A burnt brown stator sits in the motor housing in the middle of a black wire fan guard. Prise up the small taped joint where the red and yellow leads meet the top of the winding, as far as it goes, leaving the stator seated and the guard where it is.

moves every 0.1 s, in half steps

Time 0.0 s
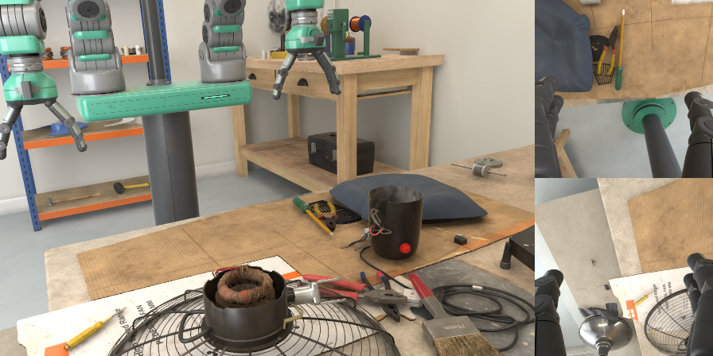C517 R386550476500600500595500530126t500425646i512574647m488574647e373439522 L522535529500600500405500470126t500575645i512426647m488426647e501430577

Lt500499500i500501500m500501500
R512500507t500506500i500494500m500494500 L514498503498498499500t500494500i500506500m500506500
R531500519498500499500t500512500i500489500m500489500 L534500512497494497500t500488500i500512500m500512500
R554502533496500498500i500489500m500489500 L560502522493492495500t500488500i500512500m500512500
R574502546496500498500t500510499i500490499m500490499 L580504533492488493500t500490500i500511500m500511500
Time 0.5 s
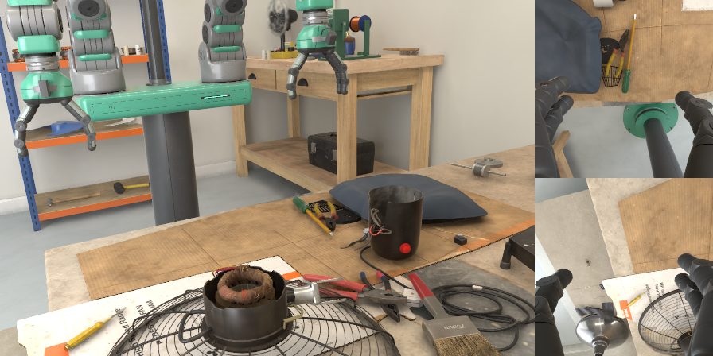C517 R394551481501600498595500530109t500436646i512563647m488563647e377437524 L531535532503600497406501466108t500563646i512438647m488438647e505429580

R585504552496500498500t500507500i500489500m500489500 L590506539492486493500t500493500i500511500m500511500
R585504552494500498500t500506500i500489500m500489500 L591508542490486492500t500495500i500511500m500511500
R584506554496502498500t500505500i500488500m500488500 L591508546490486492500t500495500i500511500m500511500
R583506556496502498500t500506500i500489500m500489500 L589506547490486492500t500494500i500511500m500511500
R586508555494500498500t500507500i500489500m500489500 L588506549490486494500t500493500i500511500m500511500
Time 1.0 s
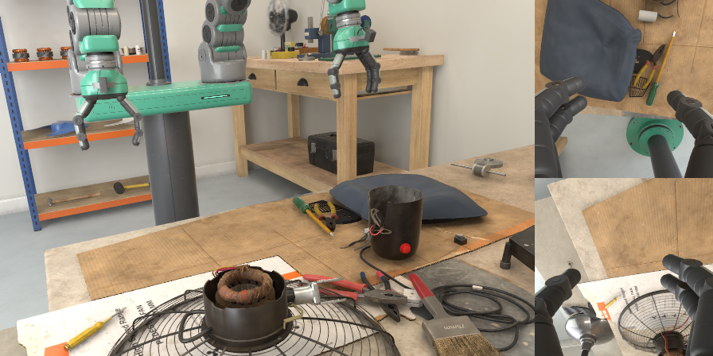C517 R417552495501600493596501529084t500445646i512547647m488547647e395433534 L555536543510599489412504453084t500555646i512454647m488454647e519429591

R583508556t500508500i500488500m500488500 L586508553490486494500t500492500i500511500m500511500
R584506554497500497500t500509500i500488500m500488500 L584508554490486492500t500491500i500512500m500512500
R585508552495500496500t500509500i500488500m500488500 L582510557490486492500t500491500i500512500m500512500
R583512556494500498500t500509500i500495500m500495500 L582508557490486494500t500491500i500512500m500512500
R582514557496500498500t500509500i500495500m500495500 L581508561490488494500t500491500i500512500m500512500
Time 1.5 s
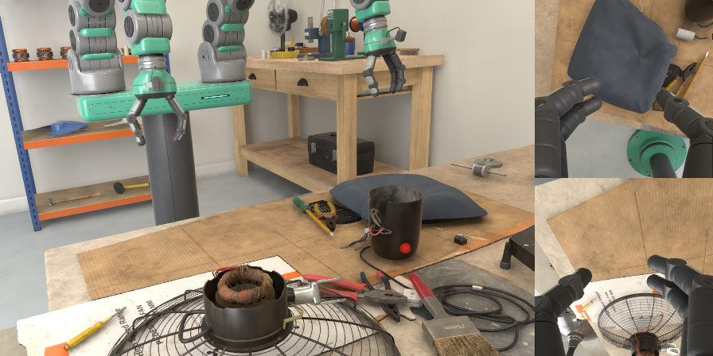C517 R437554508502599489596501529059t500457646i512533647m488533647e414433546 L576539557516597483418504443058t500543646i512468647m488468647e532430605

R581514555497500497500t500510500i500496500m500496500 L578508562488488493500t500490500i500513500m500513500
R583514556495500496500t500501500i500498500m500498500 L577508566488486493500t500488500i500513500m500513500
R581514555494500498500t500508498i500492498m500492498 L569510565489486495500t500488500i500506500m500506500
R581516555496500498500t500503500i500499500m500499500 L562508560489488495500t500487499i500506499m500506499
R581518555496502498500t500505500 L549508550493490497500t500487499
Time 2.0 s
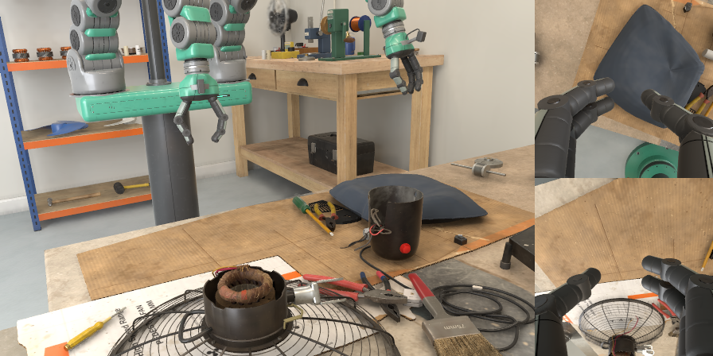C517 R462559525504599485596501528043t500467645i512527646m488527646e434436560 L597541575524594474426500433025t500525646i512483647m488483647e545432622

R581520555494502498500t500503500i500499500m500499500 L536506539495494496500t500496499i500504499m500504499
R581524555495500496500t500511497i500492498m500492498 L523502522497496497500t500490496i500510497m500510497
R579526554497500497500t500502500i500501500m500501500 L511500509t500497500i500501500m500501500
R577530555496500498500 Lt500497501i500499501m500499501
R577532555494500498500 Lt500499502
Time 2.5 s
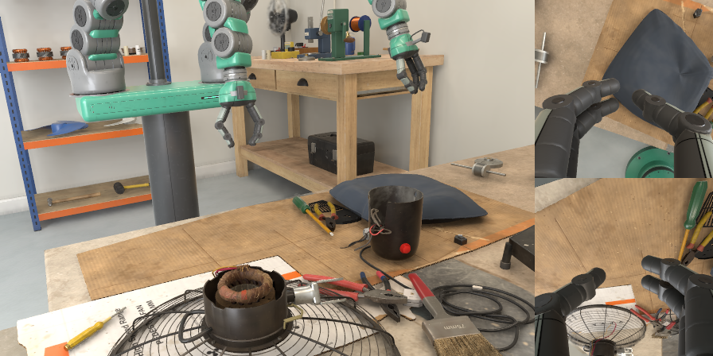C517 R483566539505598480596501528039t500471645i512527646m488527646e453443575 L601542579526593473428500431013t500517645i512487646m488487646e548433627

R578534553495500496500 Lt500496499i500503499m500503499
R578536552495500496500 Lt500499500i500499500m500499500
R575542550494500498500
R571548548494500498500 Li500497501m500497501
R568554545
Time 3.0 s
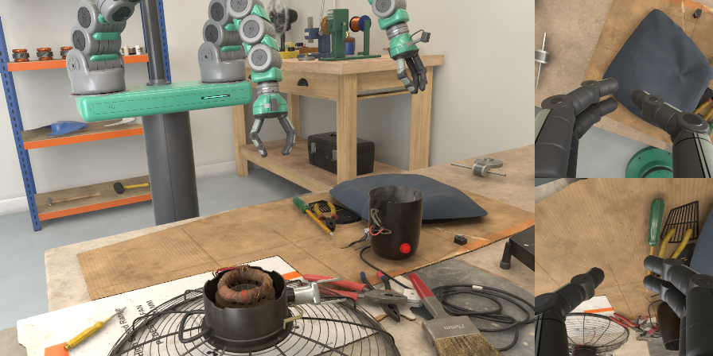C517 R503577553506597475596501527041t500470645i512529647m488529647e468456591 L601542579526593473428500431013t500516645i512486646m488486646e548433626

R565562542497500497500
R553570535494500498500
R544570524
R526564515497500497500
R517548507
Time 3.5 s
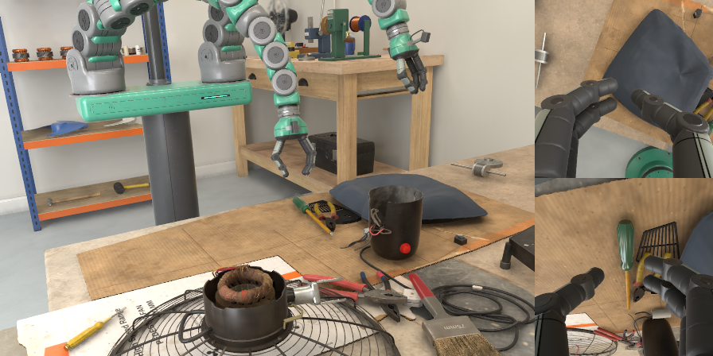C517 R516594560508596472596500527041t500470645i512529647m488529647e476475597 L601542579526593473428500431014t500516645i512485647m488485647e548433627

R506532502
R500514500
hold
hold
hold
hold
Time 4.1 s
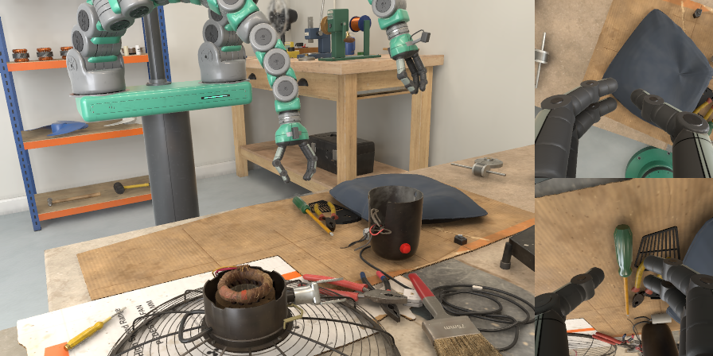C517 R516597560508596472596500527041t500470645i512529647m488529647e477479596 L601542579526593473428500431014t500516645i512485647m488485647e548433627

R501528483499502502500
R503554467
R505564467
R506562479
R503550486499500497500
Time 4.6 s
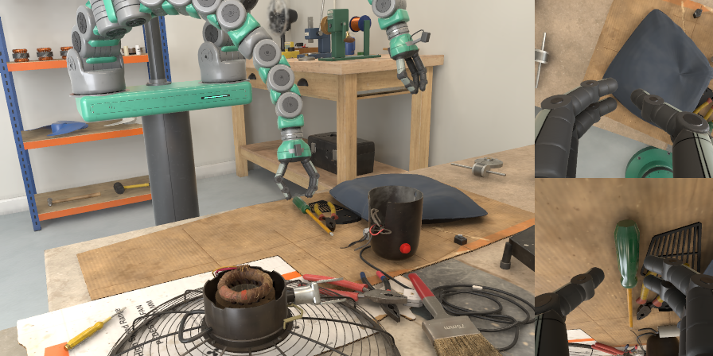C517 R516609554506596472597501526041t500470645i512529647m488529647e477491587 L601542579526593473428500431014t500516645i512485647m488485647e548433627

R504536491
R502518494
R501506498
hold
Rt500503500i500498500m500497500
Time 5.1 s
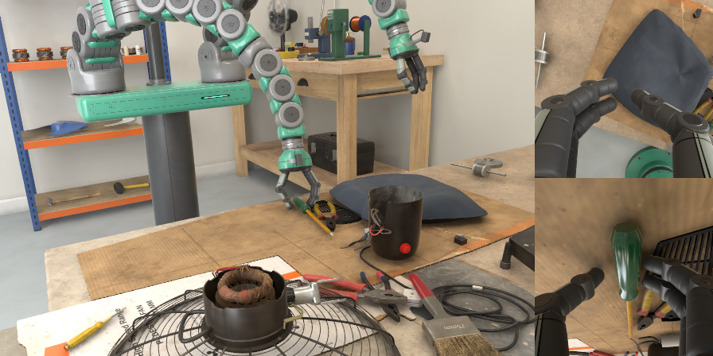C517 R517614553508596472597500526041t500470645i512528646m488529647e477495585 L601542579526593473428500431014t500516645i512485647m488485647e548433627

Rt500505500i500496500m500495500
hold
Rt500505500i500496500m500495500
Rt500505500i500496500m500495500
Rt500505500i500496500m500495500
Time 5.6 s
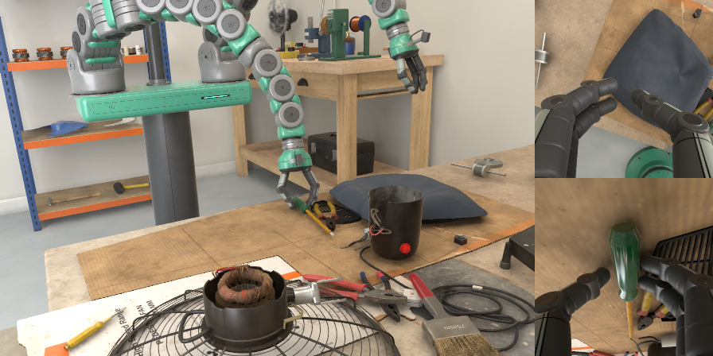C517 R517614553508596472597500526029t500478645i512525646m488522647e477495585 L601542579526593473428500431014t500516645i512485647m488485647e548433627

Rt500505500i500496500m500495500
Rt500505500i500496500m500495500
Rt500505500i500496500m500499500
Rt500499500i500496501
Ri500496500m500500499
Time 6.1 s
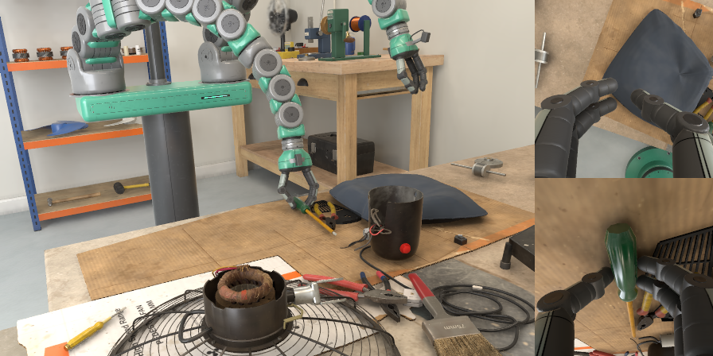C517 R517614553508596472597500526023t500481646i512522647m488521647e477495585 L601542579526593473428500431014t500516645i512485647m488485647e548433627

Ri500495500
Ri500495500
Ri500495500
Ri500495500
Ri500494500
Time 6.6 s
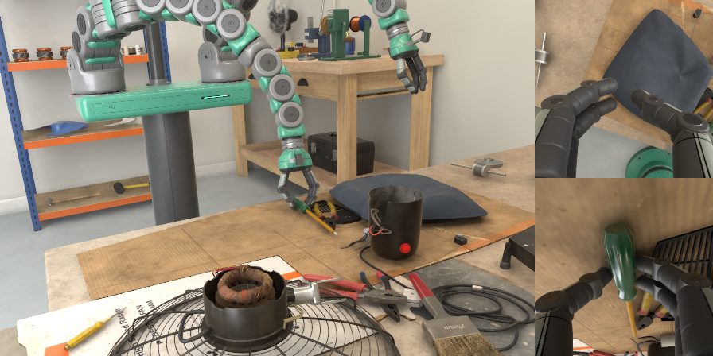C517 R517614553508596472597500526023t500479646i512519647m488521646e477495585 L601542579526593473428500431014t500516645i512485647m488485647e548433627

hold
Rt500505498i500496498m500497499
Rt500516494i500489495m500489497
Rt500525489i500481492m500482494
Rt500526487i500479491m500480492
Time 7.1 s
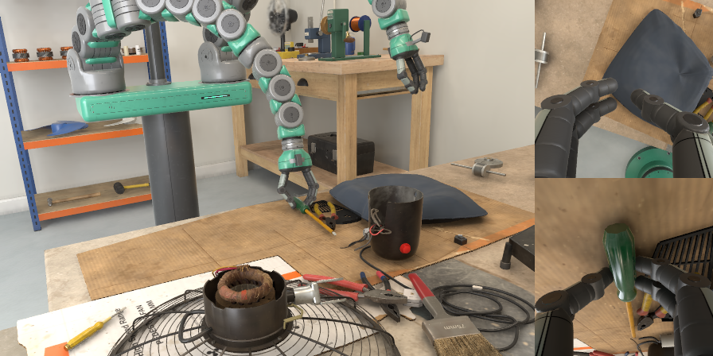C517 R517614553508596472597500526019t500482645i512517646m488519646e477495585 L601542579526593473428500431014t500516645i512485647m488485647e548433627

Ri500478491
Rt500525488
hold
hold
R500490500
R500476500
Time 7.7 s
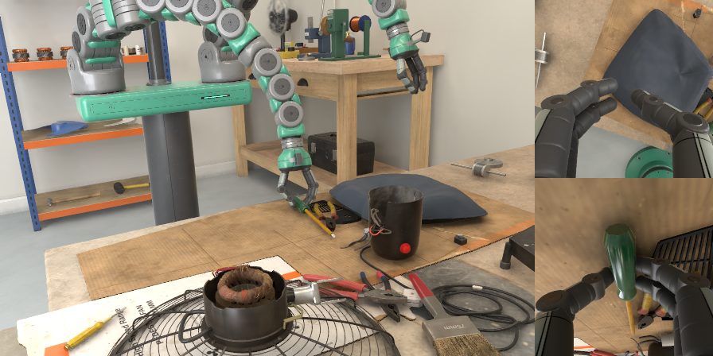C517 R517612553508596471597500526018t500483644i512517646m488519646e477495585 L601542579526593473428500431014t500516645i512485647m488485647e548433627

R499462497499500502500t500519492i500482493m500484494
R496450494498500504500t500517493i500484494m500486495 L500500496
R485436485500498506500t500519492i500482493m500484494 L493498475496504500500
R472428473499498508500t500522490i500480492m500482493 L485496453493510501500
R462428461498498510500t500525488i500478491m500480492 L476494427491514501500
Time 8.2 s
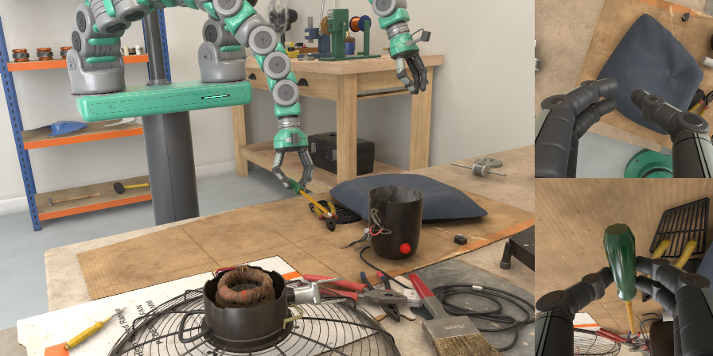C517 R513597549504595470596504527018t500482645i512517646m488518646e475482587 L599541572524592469425498434014t500516645i512485647m488485647e548434625

R454438455498498510500 L468496409491516501500
R450444449498500510500 L461498400488518502500
R447450444498500510500 L461500400487520501500
R443460440498498510500 L458502401487520501500
R441464437496498509500 L456504402487518501500
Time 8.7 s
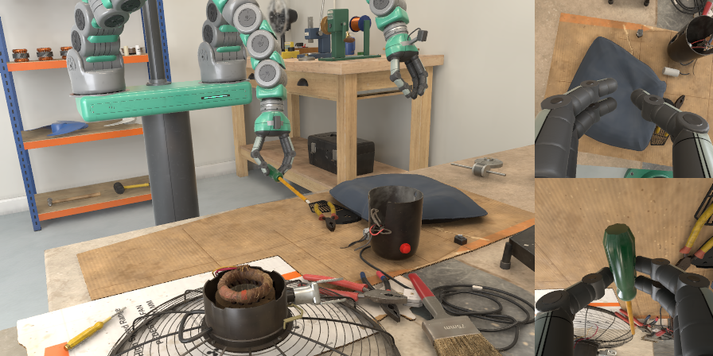C517 R498584534497595469595512529018t500482645i512517646m488518646e470468581 L588541545516589456415491449014t500516645i512485647m488485647e546439615

R445466434496498509500 L452504405485516500500
R447468435498498510500 L452504405486518498500
R447474433499498508500 L452506405486518498500
R448476431497498507500 L450508406486518498500
R447480429496498509500 L445512406486518498500
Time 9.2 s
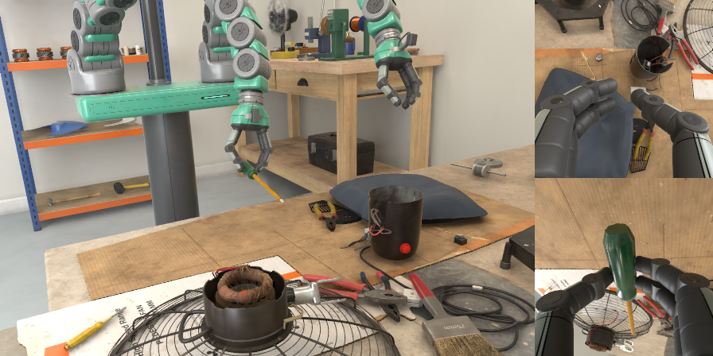C517 R484576516490594467593520530018t500482645i512517646m488518646e463462569 L575542519508582444407486465014t500516645i512485647m488485647e541447602

R449482429498500510500 L447512407486516498500
R450484428499500508500 L447512407484516498500
R451486424499498508500 L445514408484516498500
R452488422498498510500 L446516411484516496500
R454490423496498509500 L444518410484516496500
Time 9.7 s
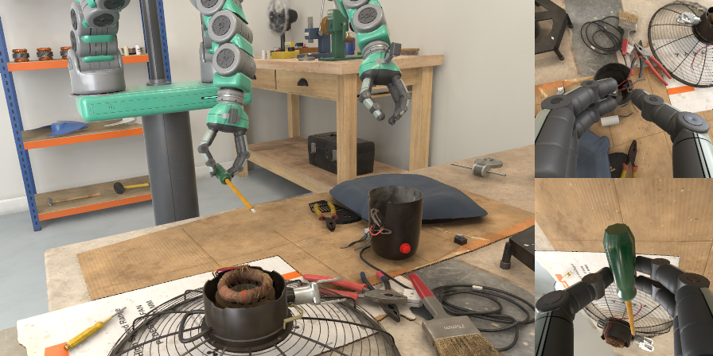C517 R472573498484593467591527531018t500482645i512517646m488518646e455461554 L562546496501575434403484480014t500516645i512485647m488485647e531460588

R461492421497498507500 L446516411484514496500
R467492417497498507500 L439522410484514496500
R470496414499498508500 L441520413482514497500
R475500414499498508500 L440524415482516497500
R485502420497498507500 L442522414483514495500
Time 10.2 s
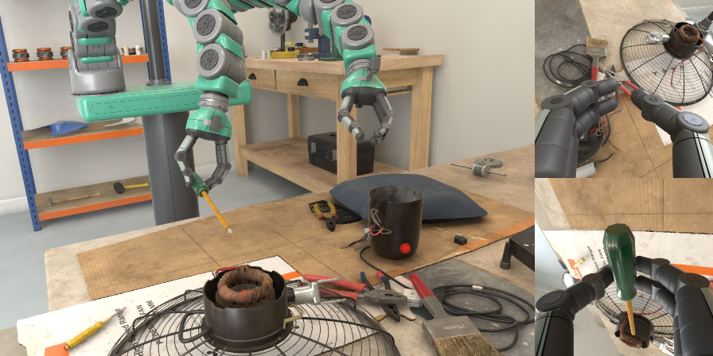C517 R462571473477591466588535532018t500482645i512517646m488518646e447467538 L545551470492564423401486498014t500516645i512485647m488485647e518477571

R497502428495498507500 L438528414483514495500
R501506444498498506500 L439528417483514495500
R506504459498498504500 L439528417483512495500
R502504479 L436532418481512494500
R500502494 L437538420481512494500
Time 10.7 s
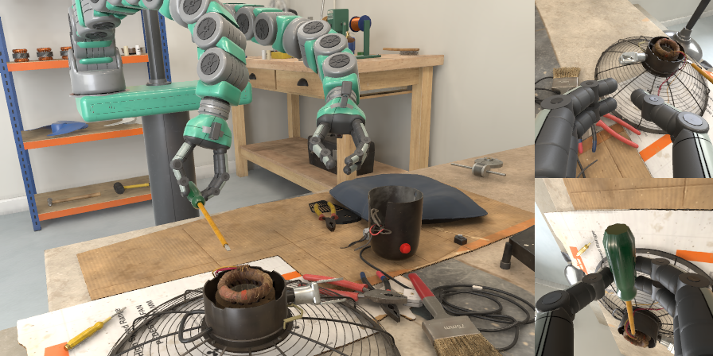C517 R462572462474590464586538533018t500482645i512517646m488518646e446477529 L528558447485552416401492512014t500516645i512485647m488485647e506498557

L433538421481512494500e477590460
L436540424483512495500e492576462
L441544433483510495500e503572467
L450540443484508496500e505584478
L459536457488506497500e507580488
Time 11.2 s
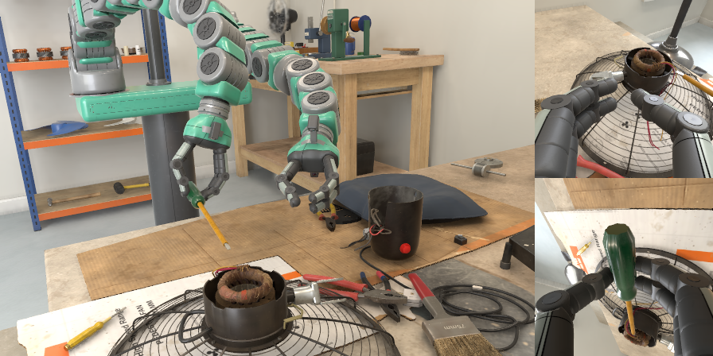C517 R462572462474590464586539533018t500482645i512517646m488518646e446476529 L511569429478541411403499524014t500516645i512485647m488485647e504519547

R500500500 L472524469490504498500e515568495
L487514484494502500500e514542502
L498504495
hold
hold
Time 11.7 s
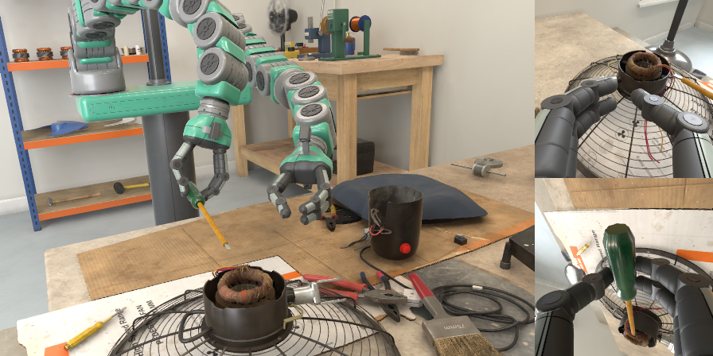C517 R462572462474590464586538533018t500482645i512517646m488518646e446476529 L509571426477538410403500525014t500516645i512485647m488485647e506528547

L502500501
hold
R502502494499502497500
R509506484500502494500
R511508474502504490500
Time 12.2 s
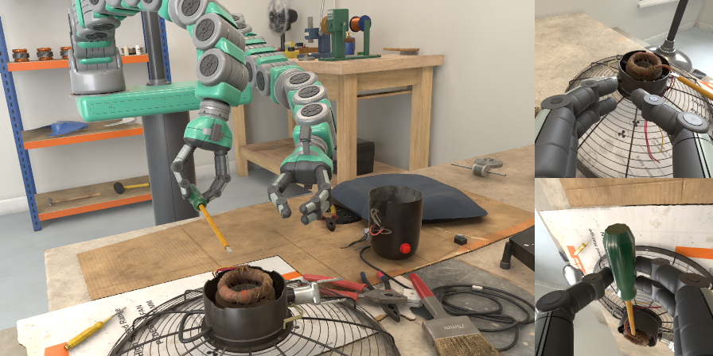C517 R463573460476590465588536532018t500482645i512517646m488518646e445478527 L509571426477538410403500525014t500516645i512485647m488485647e506528547

R511510472501504487500
R511508472500504489500t500524489m500479491
R512510477
R507508483
R504502491
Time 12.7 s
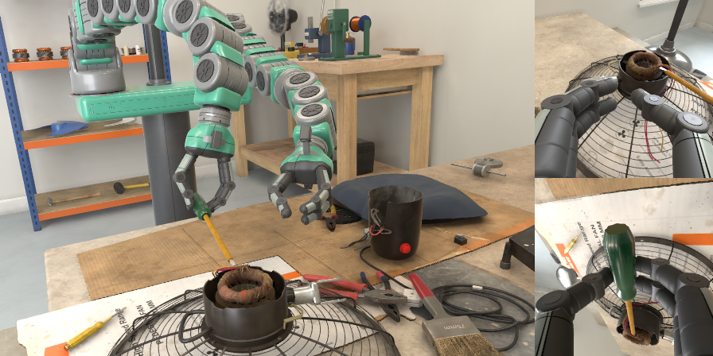C517 R466576454480592466590531530018t500482645i512517646m488518646e443484522 L509571426477538410403500525014t500516645i512485647m488485647e506528547

hold
hold
R499500497
R500500496
R499504497
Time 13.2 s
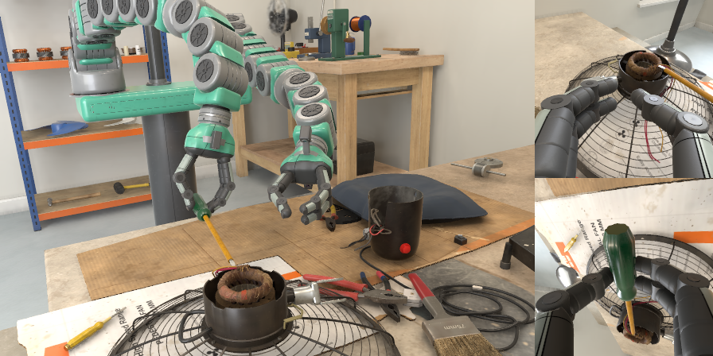C517 R466576453480592466590531530018t500482645i512517646m488518646e443484522 L509571426477538410403500525014t500516645i512485647m488485647e506528547

R500506500
R498504499
R496502498
hold
hold
hold
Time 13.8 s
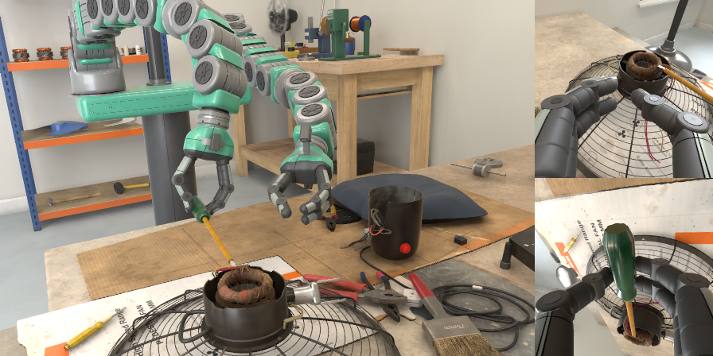C517 R465576453480592466590531530018t500482645i512516646m488518646e443485521 L509571426477538410403500525014t500516645i512485647m488485647e506528547

R500496506
R497496512
R498500510
R499502502
R496502494
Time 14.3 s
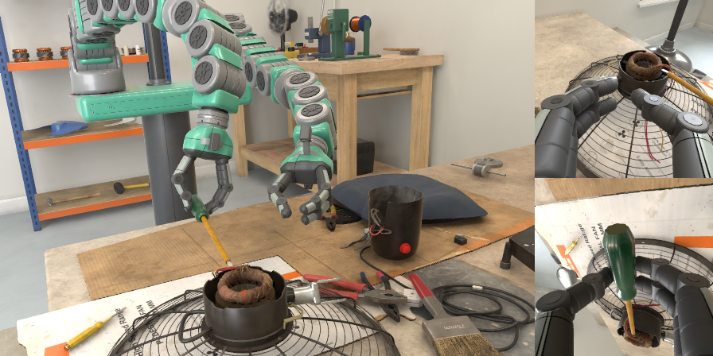C517 R464577455480592466590531530018t500482645i512517646m488518646e443483522 L509571426477538410403500525014t500516645i512485647m488485647e506528547

R493500491
R495498491
R499498493
R500494494
R501492498
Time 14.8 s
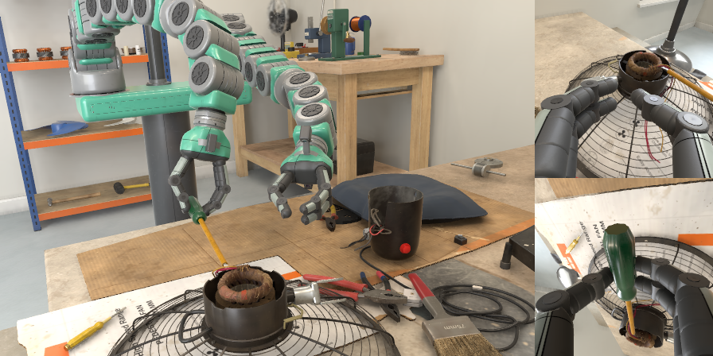C517 R463577453480592466590531530018t500482645i512517646m488518646e442484521 L509571426477538410403500525014t500516645i512485647m488485647e506528547

hold
hold
hold
R501498498
R501496498
R503496497
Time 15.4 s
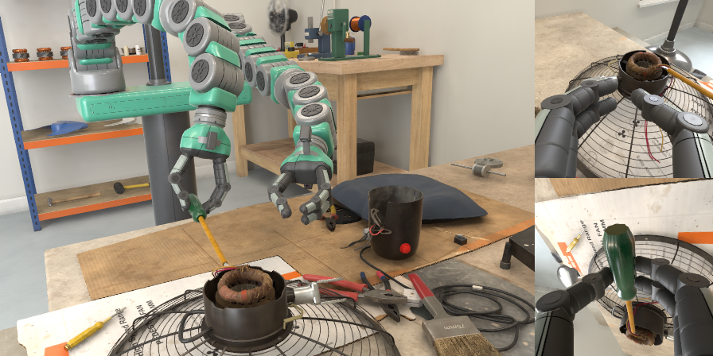C517 R464575452480592466590531530018t500482645i512516646m488518646e442484521 L509571426477538410403500525014t500516645i512485647m488485647e506528547

R504498495
R505502493
R507504494
R510506497
R511506500
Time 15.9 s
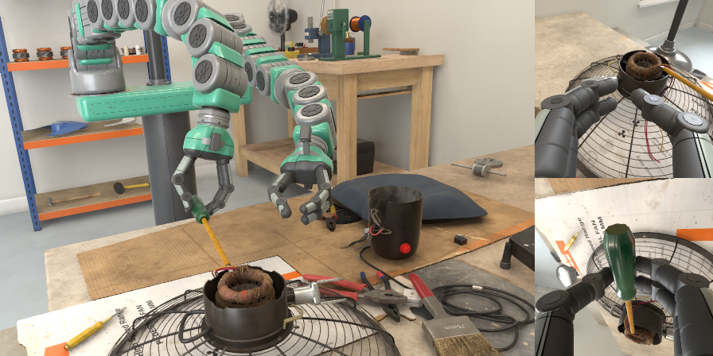C517 R466576451480592466590531530018t500482645i512517646m488518646e443487520 L509571426477538410403500525014t500516645i512485647m488485647e506528547

hold
R504500500
hold
hold
R508500501
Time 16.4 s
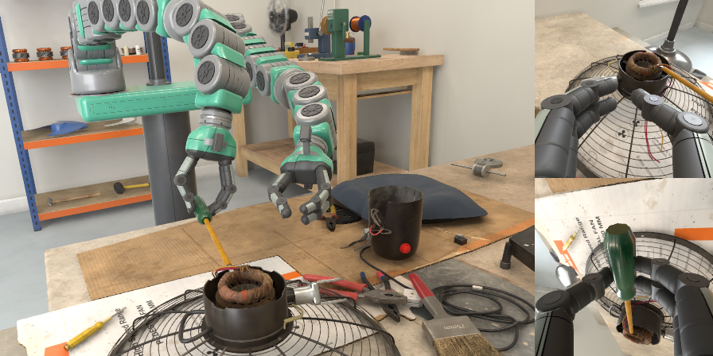C517 R466576451480592466590531530018t500482645i512517646m488518646e443487521 L509571426477538410403500525014t500516645i512485647m488485647e506528547

R514500502502500496500
R512492498508502490500
R502482494516502483500
R499478493521504476500
R499476493521504474500
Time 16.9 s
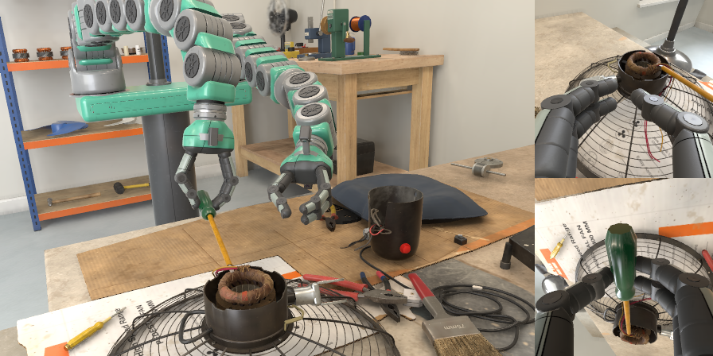C517 R469573451492597477594515529018t500482645i512517647m488517646e439487516 L509571426477538410403500525014t500516645i512485647m488485647e506528547

R499476493521504476500e449506462
R499476493521504476500
R499476493521504474500
R499480493521504476500e462534465
R498488495512502486500
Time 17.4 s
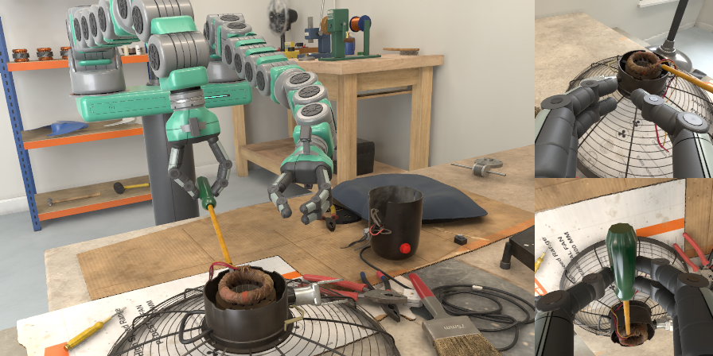C517 R469568449511599493596491526017t500483645i512517647m488517645e427490507 L509571426477538410403500525014t500516645i512485647m488485647e506528547

R500496500
R502498501503498499500 L500500500
hold
R500502500t500523489i500477489
L500500500
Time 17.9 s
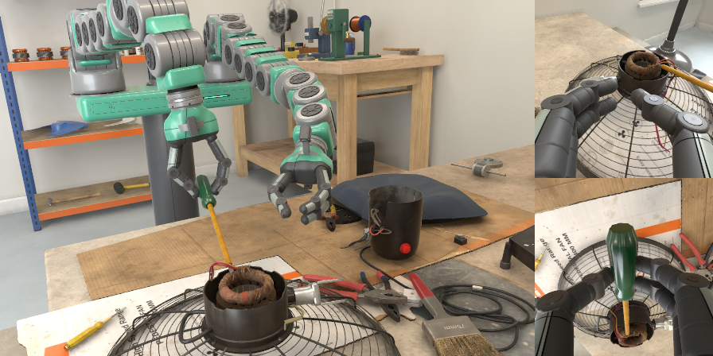C517 R469567449513599495596489526017t500482645i512517647m488517645e426492506 L509571426477538410403500525014t500516645i512485647m488485647e506528547

hold
hold
R501502503
hold
hold
hold
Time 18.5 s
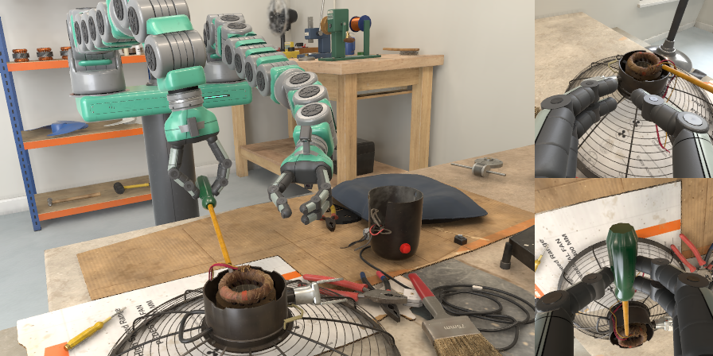C517 R469567450513599495596489526017t500482645i512517647m488516645e426492506 L509571426477538410403500525014t500516645i512485647m488485647e506528547

R501510503492498510500
R504518506484496519500
R506520507479494524500
R504520506479494524500
R503522508479496524500
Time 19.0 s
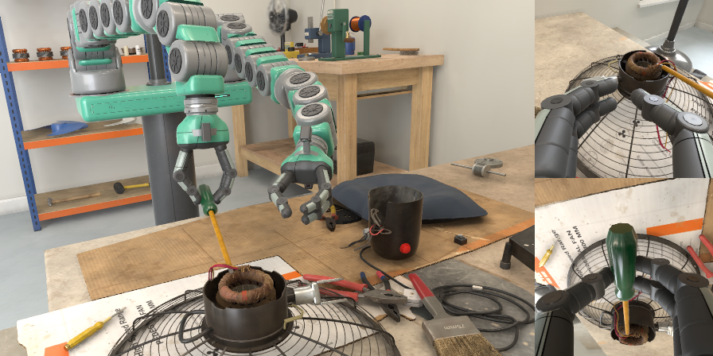C517 R469571450500599484596505528017t500482645i512517647m488516645e435487513 L509571426477538410403500525014t500516645i512485647m488485647e506528547

R501520507479496524500
R502520505479494524500
R504518506480494522500
R503510510488498514500
R497502512
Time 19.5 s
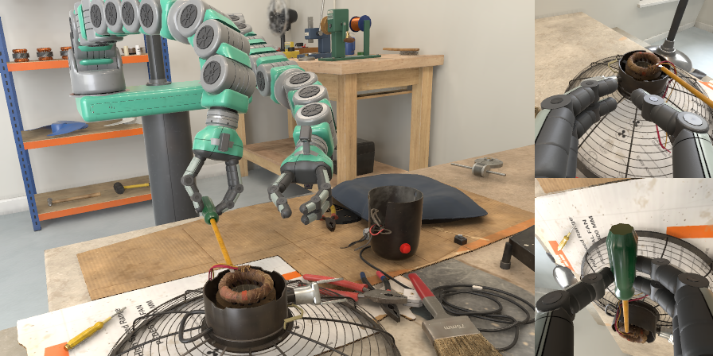C517 R470577452481592466591529529017t500482645i512517647m488516645e445489521 L509571426477538410403500525014t500516645i512485647m488485647e506528547

Rt500523490i500476488m500482492
Rt500520492i500478490m500484493
Rt500515495i500482492m500488495
hold
Rt500517493i500482492m500487495
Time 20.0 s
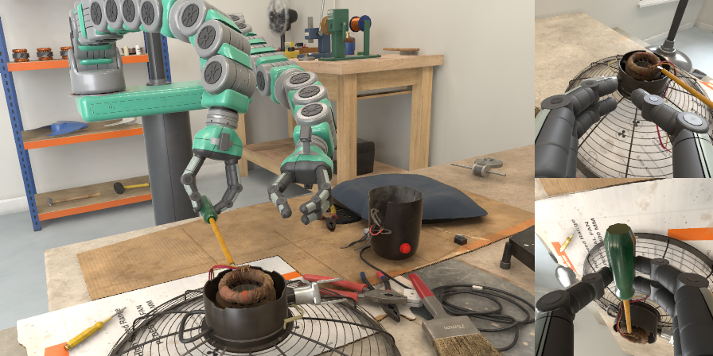C517 R469577453480592465591530528018t500481645i512516647m488516645e445488522 L509571426477538410403500525014t500516645i512485647m488485647e506528547

Rt500521491i500480491m500486495
R500498500t500524489i500478489m500484493
Rt500525488i500477489m500483493
R500498500502498501500
Rt500524489
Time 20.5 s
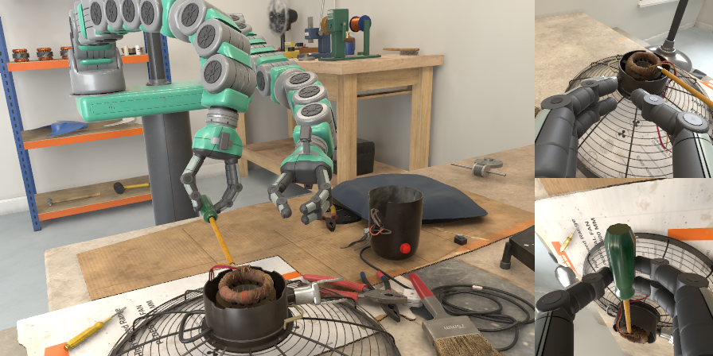C517 R469576453480592466591530529017t500482645i512516647m488516645e445488522 L509571426477538410403500525014t500516645i512485647m488485647e506528547

hold
hold
R501502498500500500500
R501504498
R502502496498500499500
R502500494
